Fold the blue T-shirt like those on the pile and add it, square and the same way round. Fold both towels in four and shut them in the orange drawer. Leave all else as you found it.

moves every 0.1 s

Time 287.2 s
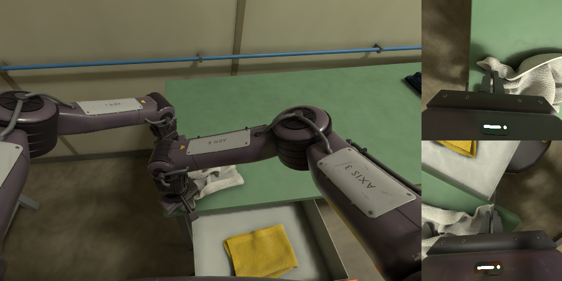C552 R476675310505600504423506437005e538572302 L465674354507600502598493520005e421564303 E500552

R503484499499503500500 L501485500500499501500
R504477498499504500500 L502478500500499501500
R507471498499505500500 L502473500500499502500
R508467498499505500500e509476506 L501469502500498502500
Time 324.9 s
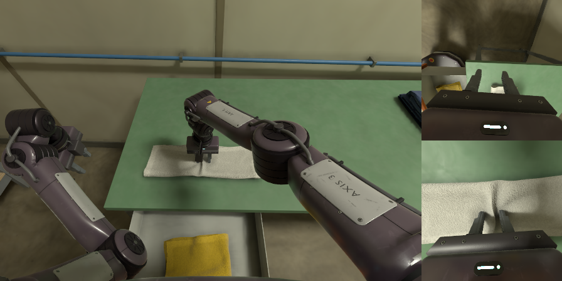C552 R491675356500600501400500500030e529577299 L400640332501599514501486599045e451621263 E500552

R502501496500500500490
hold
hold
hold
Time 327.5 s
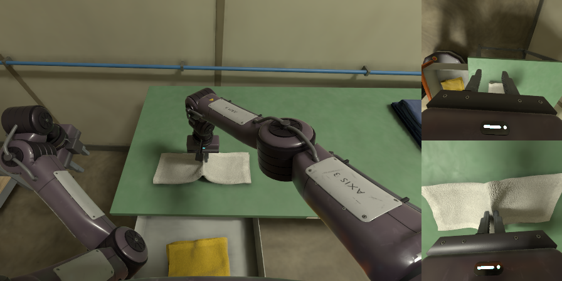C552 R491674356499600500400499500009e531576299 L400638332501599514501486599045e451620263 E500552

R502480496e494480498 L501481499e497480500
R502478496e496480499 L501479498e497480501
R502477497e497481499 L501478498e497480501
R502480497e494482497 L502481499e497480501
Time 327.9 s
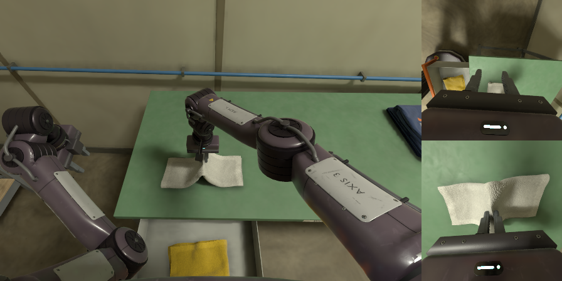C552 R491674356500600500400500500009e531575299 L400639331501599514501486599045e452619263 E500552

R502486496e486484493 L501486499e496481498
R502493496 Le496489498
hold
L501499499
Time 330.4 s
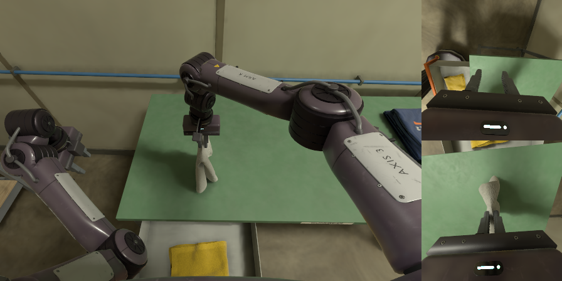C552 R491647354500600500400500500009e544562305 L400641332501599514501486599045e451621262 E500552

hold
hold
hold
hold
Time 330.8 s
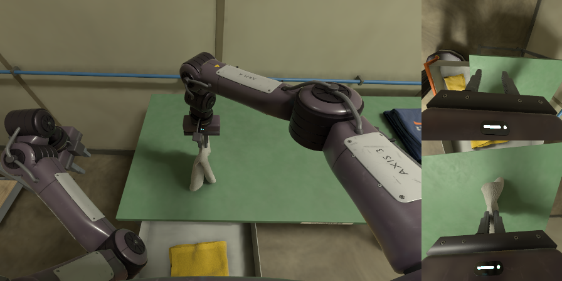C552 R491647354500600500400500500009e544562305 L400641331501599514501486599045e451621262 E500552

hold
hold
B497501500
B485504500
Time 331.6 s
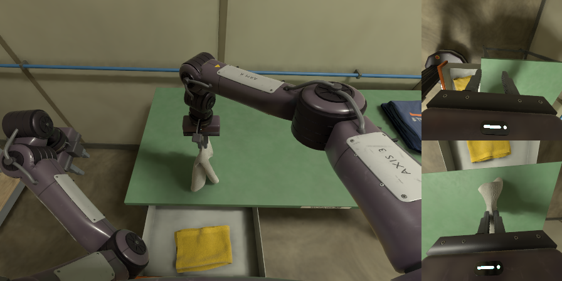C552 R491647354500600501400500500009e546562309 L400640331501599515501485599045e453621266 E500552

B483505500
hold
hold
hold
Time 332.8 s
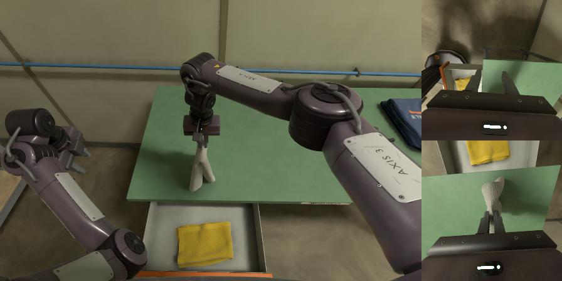C552 R491648354500600500400500500009e544562305 L400641331501599514501486599045e451621262 E500552

L501498496
hold
hold
hold
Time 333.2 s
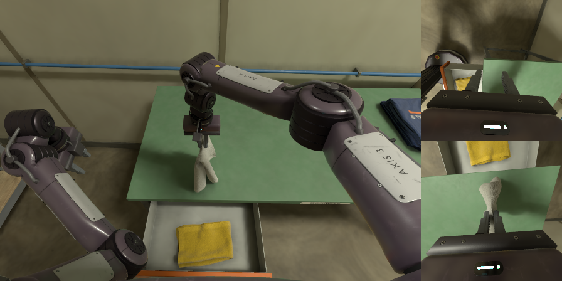C552 R491647354500600500400500500009e544562306 L400641331501599514501486599045e451621263 E500552

hold
hold
hold
hold
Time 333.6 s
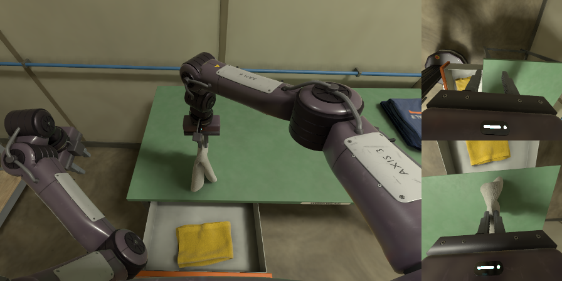C552 R491647354500600500400500500009e544562305 L400641331501599514501486599045e451621262 E500552

hold
hold
hold
hold
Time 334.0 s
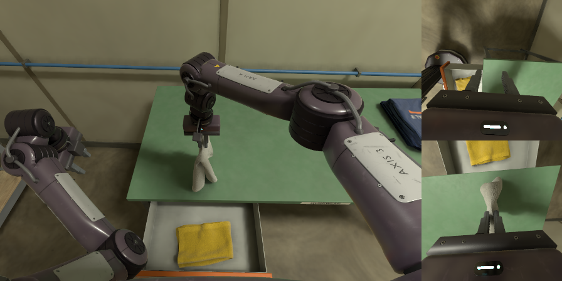C552 R491647354500600500400500500009e544562305 L400641331501599514501486599045e451621262 E500552

hold
hold
hold
hold
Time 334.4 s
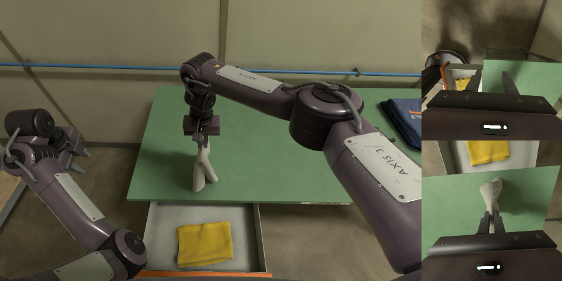C552 R491647354500600500400500500009e544562305 L400641331501599514501486599045e451621262 E500552

hold
hold
hold
hold
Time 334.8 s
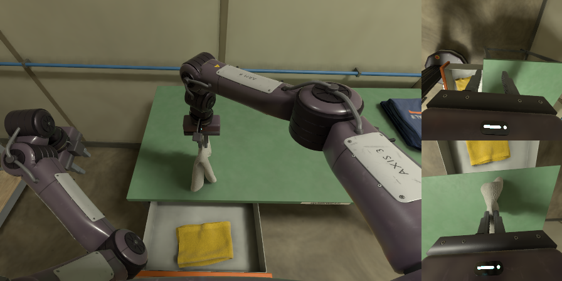C552 R491647354500600500400500500009e544562305 L400641331501599514501486599045e451621262 E500552

hold
hold
hold
hold
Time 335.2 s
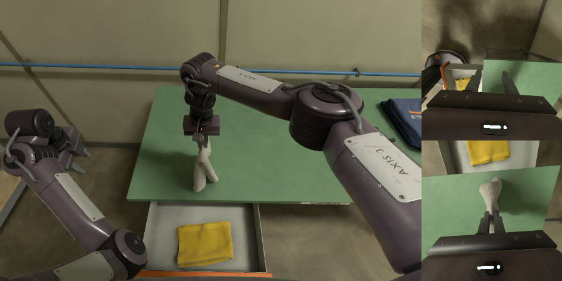C552 R491647354500600500400500500009e544562305 L400641331501599514501486599045e451621262 E500552

hold
hold
hold
hold
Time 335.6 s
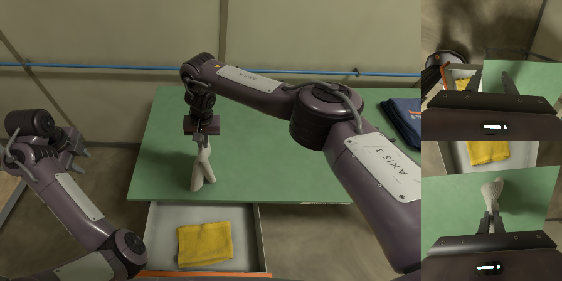C552 R491647354500600500400500500009e544562305 L400641331501599514501486599045e451621262 E500552

hold
hold
hold
hold
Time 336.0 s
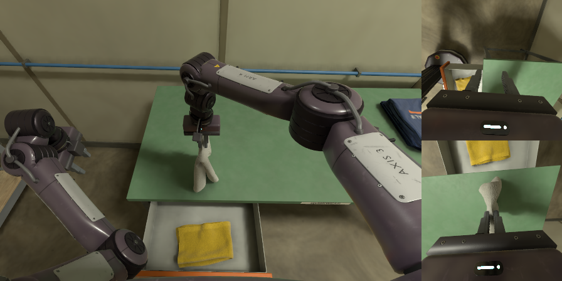C552 R491647354500600500400500500009e544562305 L400641331501599514501486599045e451621262 E500552

hold
hold
hold
hold
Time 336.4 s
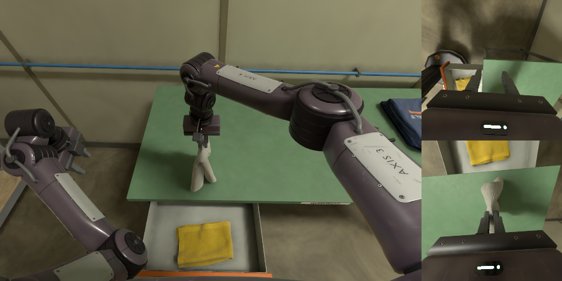C552 R491647354500600500400500500009e544562305 L400641331501599514501486599045e451621262 E500552

hold
hold
hold
hold
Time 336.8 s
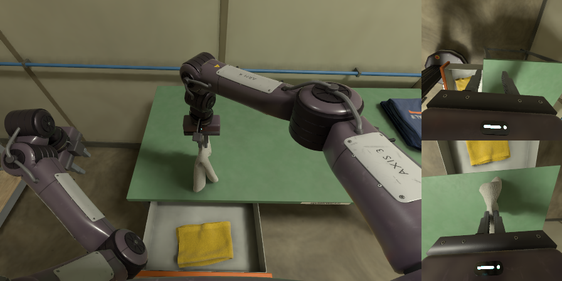C552 R491647354500600500400500500009e544562305 L400641331501599514501486599045e451621262 E500552

hold
hold
hold
hold
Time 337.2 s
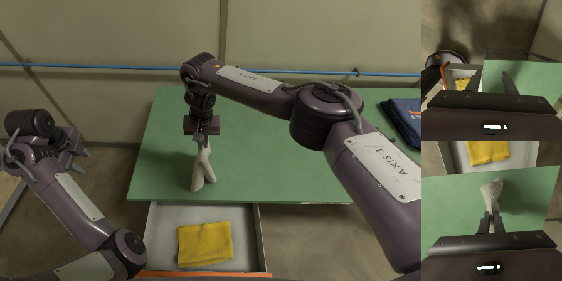C552 R491647354500600500400500500009e544562305 L400641331501599514501486599045e451621262 E500552

hold
hold
hold
hold
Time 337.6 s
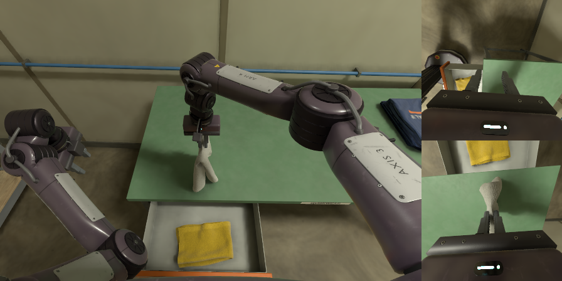C552 R491647354500600500400500500009e544562305 L400641331501599514501486599045e451621262 E500552

hold
hold
hold
hold
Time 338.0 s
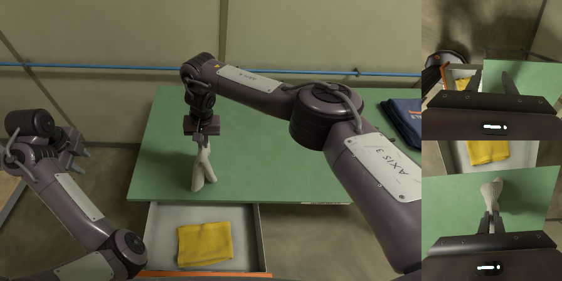C552 R491647354500600500400500500009e544562305 L400641331501599514501486599045e451621262 E500552

hold
hold
R499498494500500502500
R496497489500500503500
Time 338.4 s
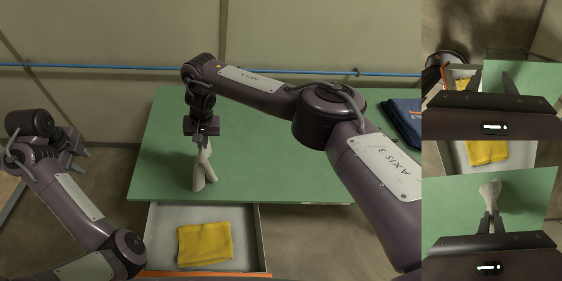C552 R490647353499600500400499501009e545563305 L400641331501599514501486599045e451621262 E500552

R493496484500500505500e514500501
R490495480500500507500
R487495475500500510500
R485496470500500511500
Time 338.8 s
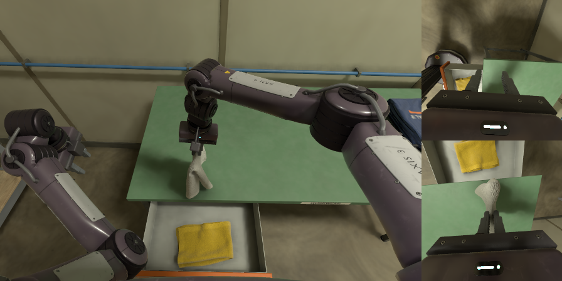C552 R485646344487599501401487501009e554564306 L400641331501599514501486599045e451621262 E500552

R485496469500499511500
R484497469499499511500
R485499468499500509500
R487500468500500506500
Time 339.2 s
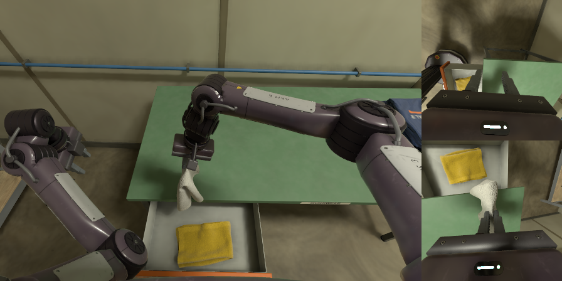C552 R478645330473596500404473500009e564570304 L400641331501599514501486599045e451621262 E500552

R488501468500500505500e508507497
R489502468500500505500
R489503468500500505500
R489504468500500505500
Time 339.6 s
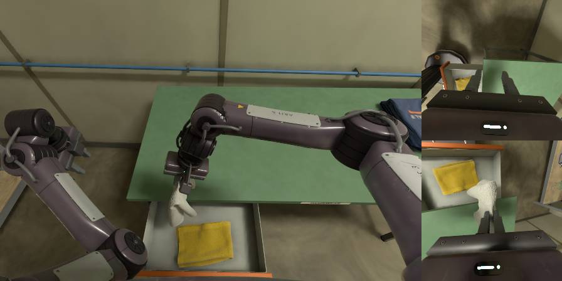C552 R472647316467594500406467501008e567574303 L400641332501599514501486599045e451621263 E500552

R489506469500500505500
R489507470500499506500
R487510471500499507500
R486513474500500507500
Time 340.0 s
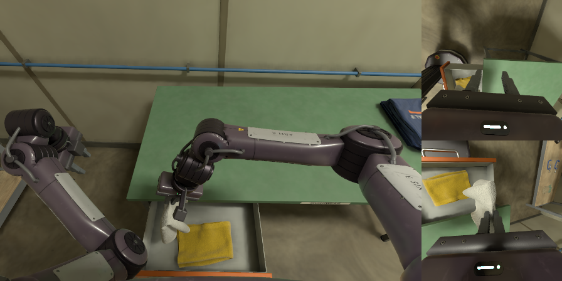C552 R466651304459591500409459500008e569581300 L400641332501599514501486599045e451621263 E500552

R486520482500500507500e502516492
R487525490500500508500e503517491
R489529495500500507500e503518490
R491529497500500506500e500517490
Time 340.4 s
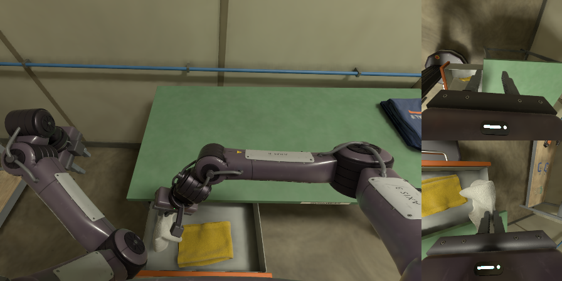C552 R460663300450587499413450500008e569589296 L400641332501599514501486599045e451621263 E500552

R493525498500500505500e499514492
R495521498500500504500e499511494
R496515499501500503500
R498510499501500502500
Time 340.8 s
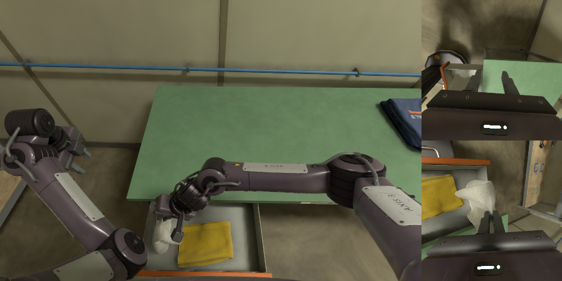C552 R458671300446584500416446500008e568594293 L400640332501599514501486599045e451621263 E500552

R500505499
hold
hold
hold
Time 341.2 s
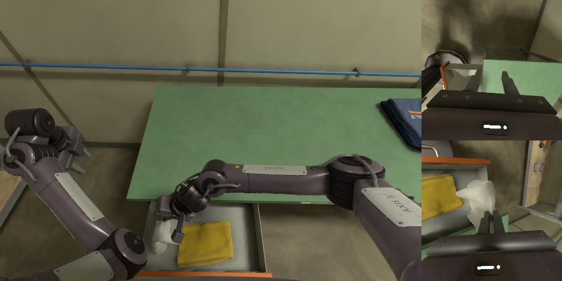C552 R458672300446584500416446500008e568595293 L400640332501599514501486599045e451621263 E500552

hold
hold
R500499500
R499499500
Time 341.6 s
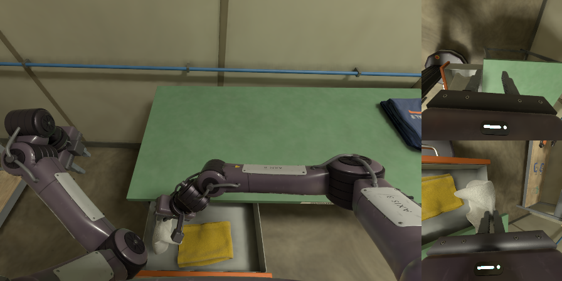C552 R458672300446584500416446500008e568595293 L400640332501599514501486599045e451621263 E500552

hold
hold
hold
hold
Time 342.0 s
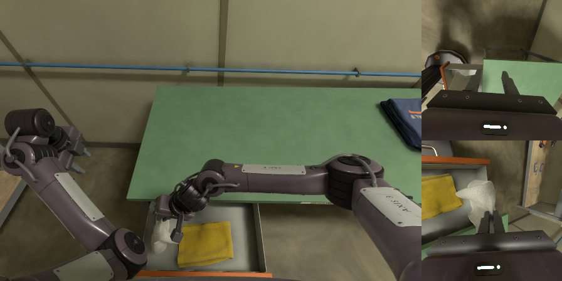C552 R457672300446584500416446500008e568595293 L400640332501599514501486599045e451621263 E500552

hold
hold
hold
hold
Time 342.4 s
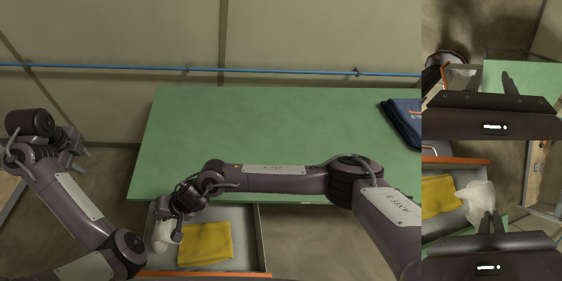C552 R457672300446584500416446500008e568595293 L400640332501599514501486599045e451621263 E500552

hold
hold
hold
hold
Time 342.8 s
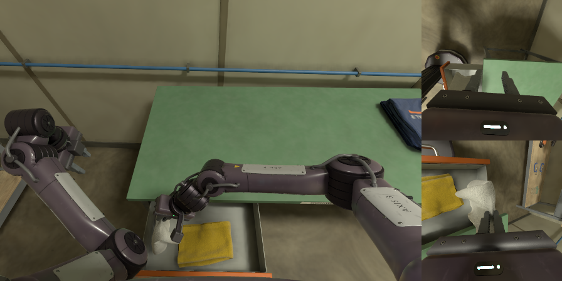C552 R457672300446584500416446500008e568595293 L400640332501599514501486599045e451621263 E500552

hold
hold
hold
hold
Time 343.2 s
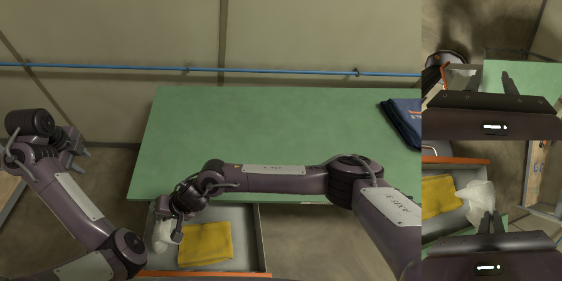C552 R457672300446584500416446500008e568595293 L400640332501599514501486599045e451621263 E500552

R503504498
R505510497
R507517497500500501500
R509521497
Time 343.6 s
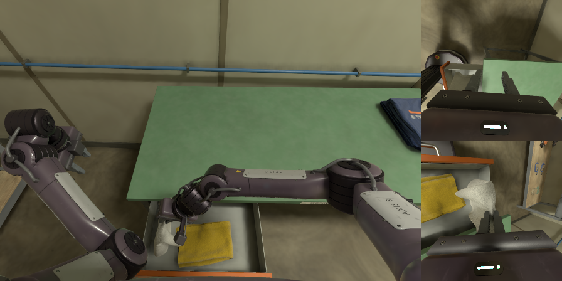C552 R459678300445584500416445500008e569597291 L400640332501599514501486599045e451621263 E500552

R512523496
R513523497e504504495
R515522498
R516520499
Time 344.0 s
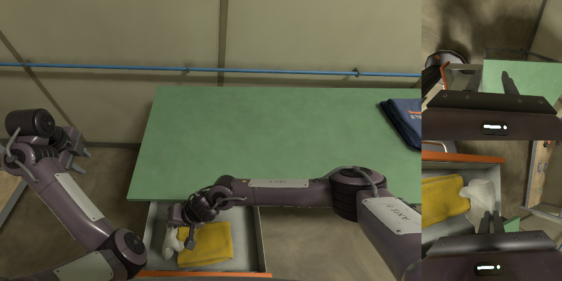C552 R465689299445584500416445500008e571599288 L400641332501599514501486599045e451621263 E500552

R517519499500500500500
R518518499
R519518499
R520518499500500499500
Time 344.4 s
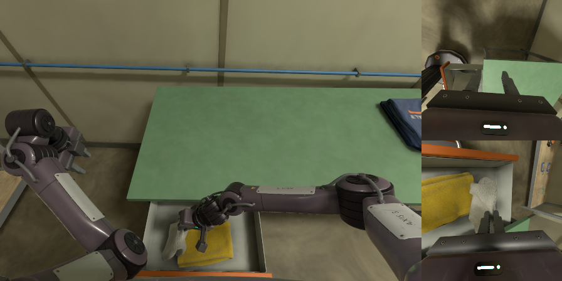C552 R473697299446584500416446500008e575602285 L400641332501599514501486599045e451621263 E500552

R520517499e506501497
R520516499e506500498
R520516500
R521517499
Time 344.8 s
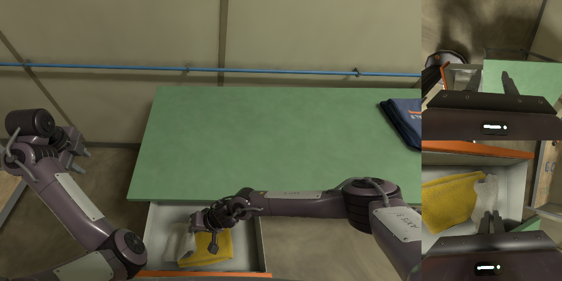C552 R481705299446584500416446500008e578602283 L400641332501599514501486599045e451621263 E500552

R521516498501500499500
R521516498
R520515499
R522515499
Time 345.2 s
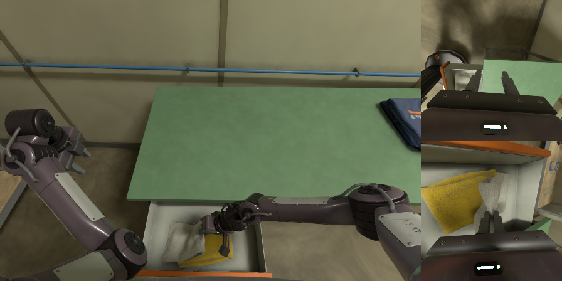C552 R490712299447585500415447500008e581603281 L400641332501599514501486599045e451621263 E500552

R523514499
R522513499500500499500e504499498
R518510499e503499500
R512506500e502500499
